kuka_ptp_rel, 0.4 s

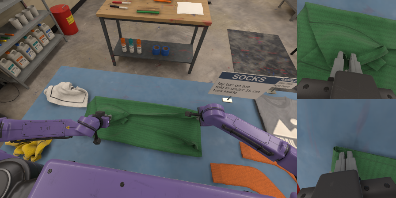R joints 37 58 114 118 -119 -86 163, 471 -227 870, 38 -4 -92, -90 -22 -37, 6. L joints 87 82 47 138 -153 -62 106, 387 280 885, 58 0 -81, 0 -100 0, 17. Torso joints 841. Base. Head 9 57. Camera 119 10 1543, 54 8 -84, 15 -99 0

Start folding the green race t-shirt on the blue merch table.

R: PTP_REL {A1 0.00, A2 0.02, A3 -0.01, A4 0.05, A5 -0.02, A6 -0.01, A7 0.03}
R: GRIP(24.5)
L: GRIP(33.7)
